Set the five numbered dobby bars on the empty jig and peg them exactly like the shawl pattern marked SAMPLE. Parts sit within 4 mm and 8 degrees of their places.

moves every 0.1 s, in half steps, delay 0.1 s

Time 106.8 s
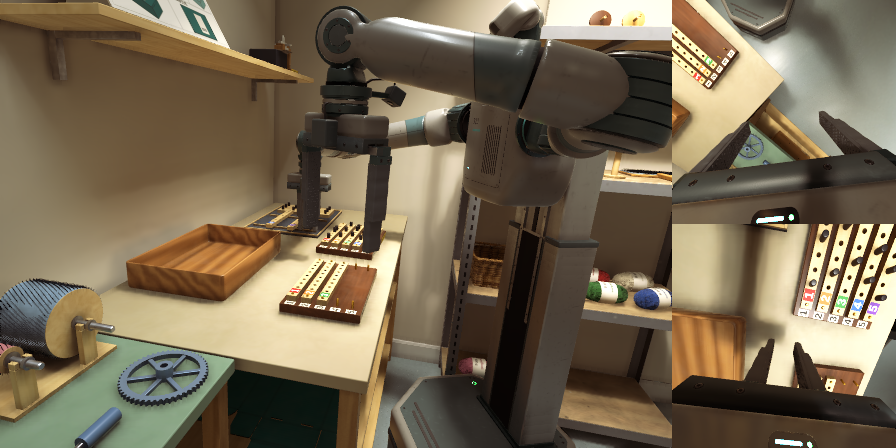C515 R481586560500600499597499477036e513523637 L503541394500600501564500423128e584490371

R456498642
R454498643
R454498643
R454498643
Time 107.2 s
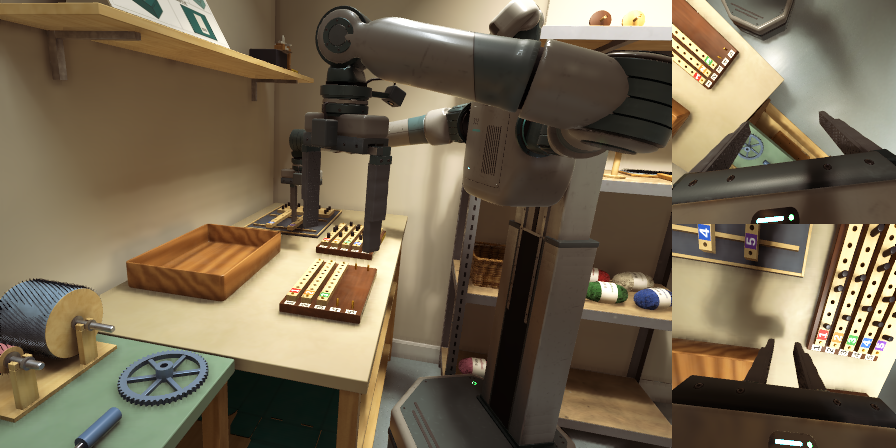C515 R473586582501600499597499477036e521519651 L503541394500600501564500423128e584490371

R456498642
R456498642
R455498640e532482538
R455498640e527482532
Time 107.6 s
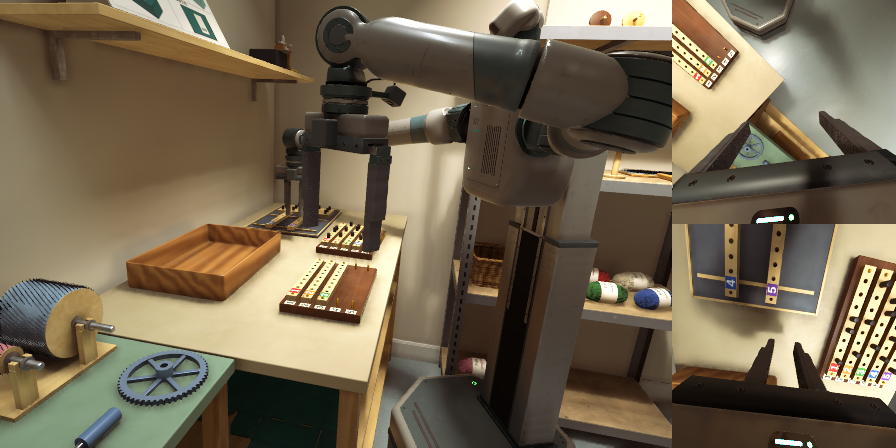C515 R465586604501600499597499477036e528517660 L503541394500600501564500423128e584490371

R455498640e524484526
R455502640e515488517
R456508642
R455516640
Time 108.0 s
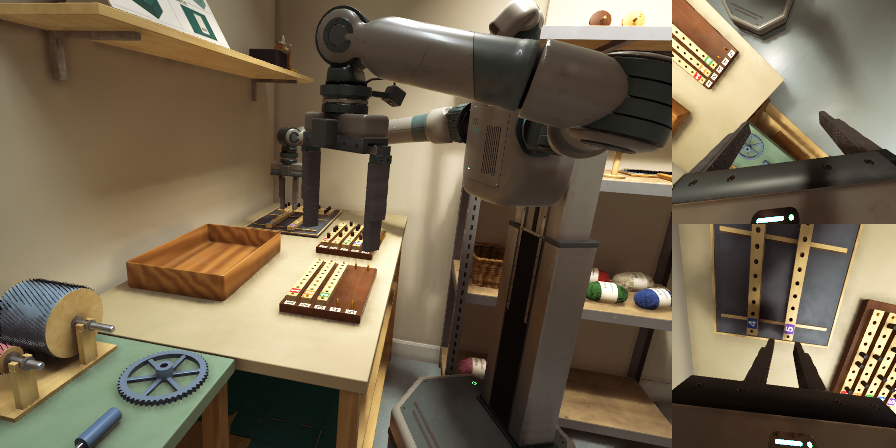C515 R457586627501600499597499477036e533514666 L503541394500600501564500423128e584490371

R458524636
R459534629
R466536612
R472532589
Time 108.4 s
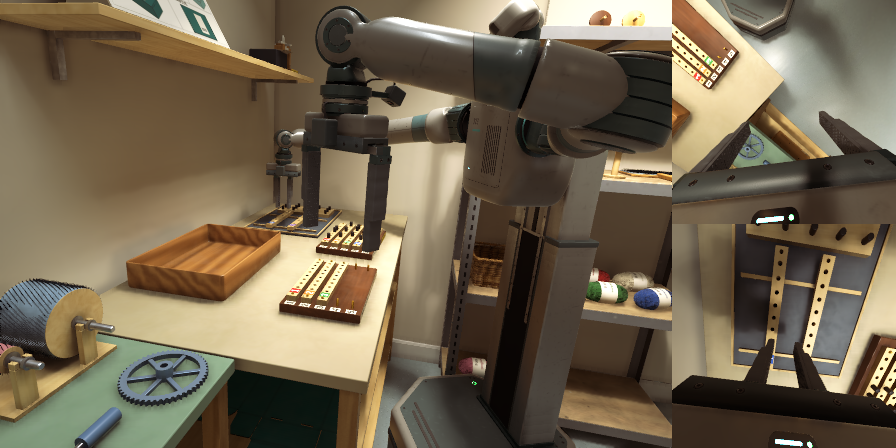C515 R450590648501600499597499477036e533515666 L503541394500600500564500423128e584490371

R482520560
R489510532
hold
hold
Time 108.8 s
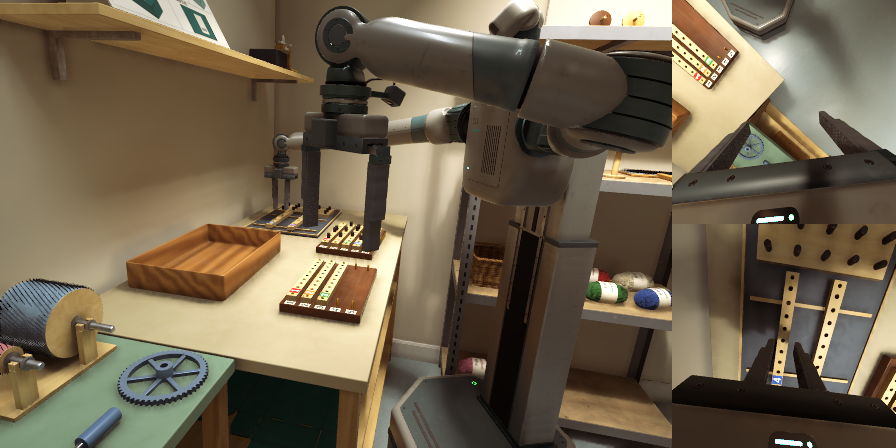C515 R447594658501600499597499477036e531516664 L503541394500600500564500423128e584490371

hold
hold
R502520499
R502540499
R502554499
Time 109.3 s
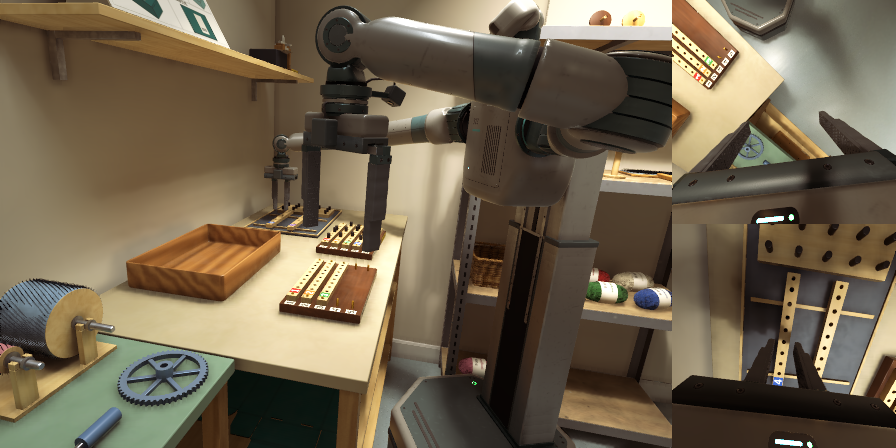C515 R447595658500600500597500477036e531517664 L503541394500600500564500423128e584490371

R502552499
R502534499501500502500
R503518501
hold
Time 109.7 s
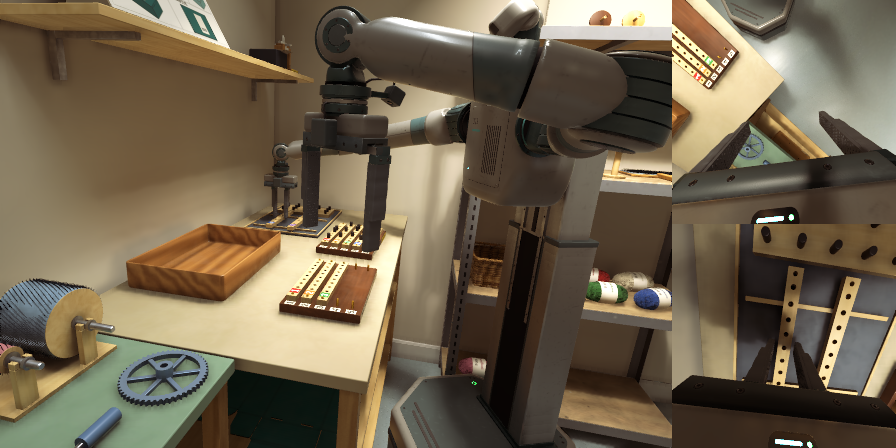C515 R446603658500600500597500477036e530520662 L503541394500600500564500423128e584490371

R502498499500500500480
R502498499
hold
hold
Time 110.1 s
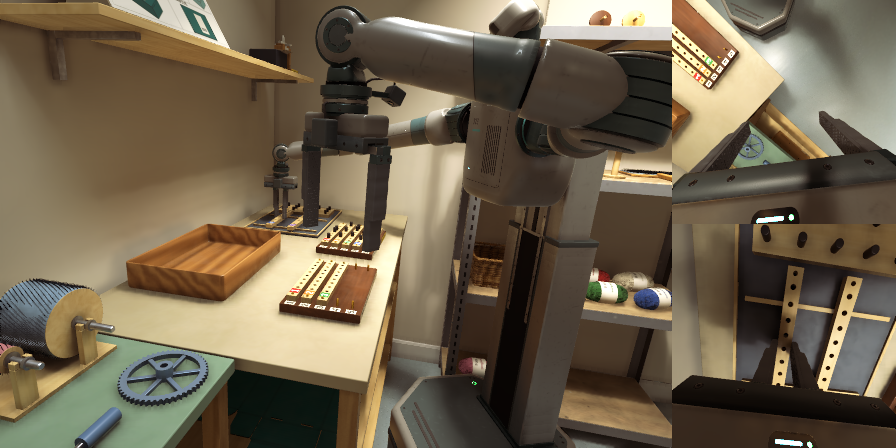C515 R446604658500600500597500477023e531521662 L503541394500600500564500423128e584490371

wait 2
R502476499501500502490
R504452498e497474508
R505428493
R511416481
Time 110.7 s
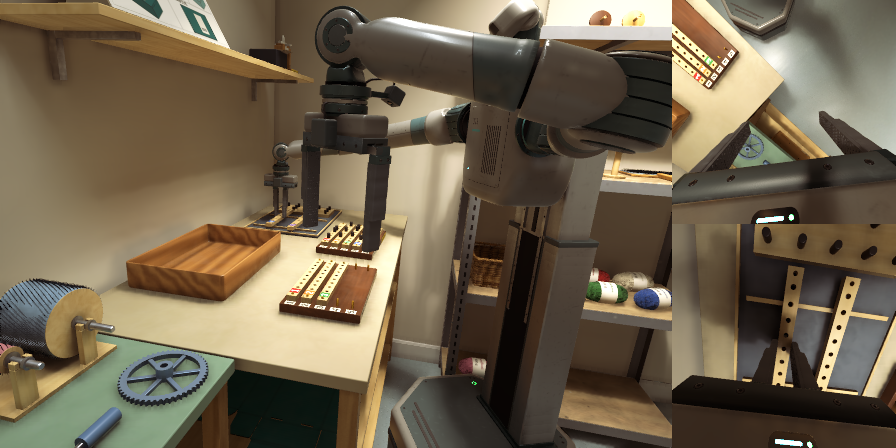C515 R446601658500600500597500477023e531520663 L503541394500600500564500423128e584490371

R521420452
R533432422499500498500
R543448392
R550462375
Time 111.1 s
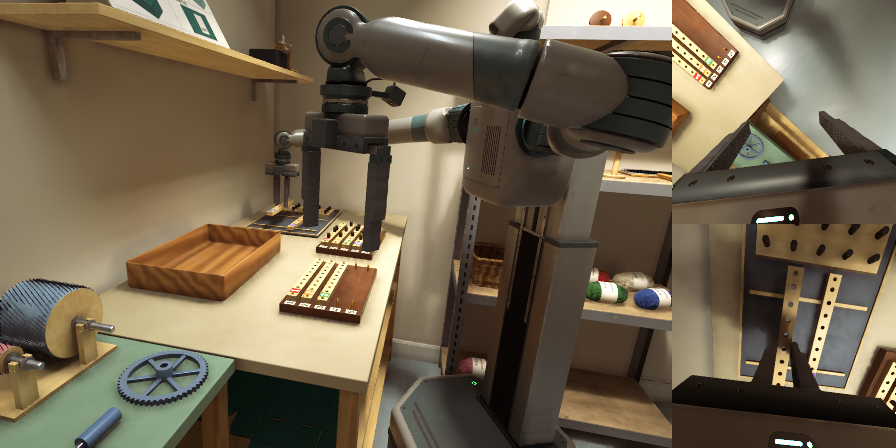C515 R449589652499600500597501477023e533514666 L503541394500600500564500423128e584490371

R553472367
R556482364e492500493
R557490361
R558494360
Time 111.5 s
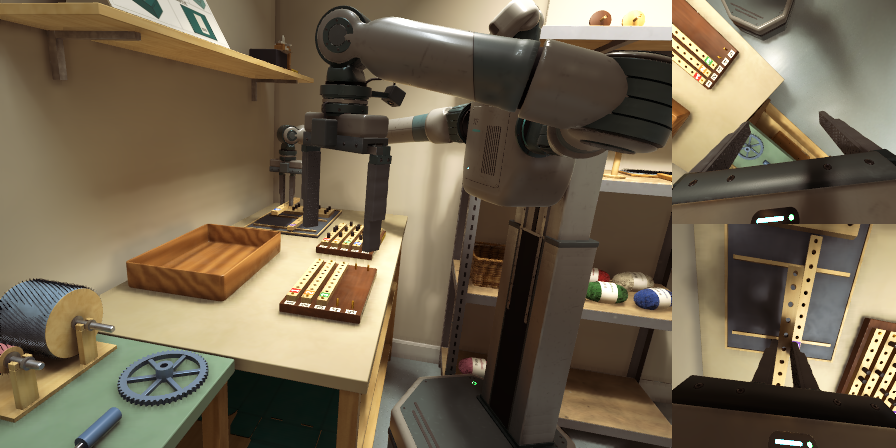C515 R457584632500600501597501477023e534513667 L503541394500600500564500423128e584490371

R558498358
R557498361
R557498361
R557498361e457514452
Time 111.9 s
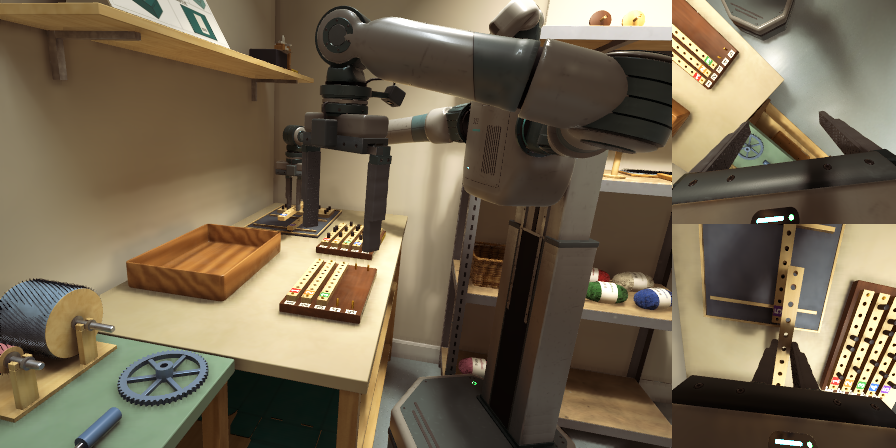C515 R465584610500600501597500477023e531515664 L503541394500600500564500423128e584490371

R557498361e454516447
R556498364e450516440
R556498364e445516429
R555498362
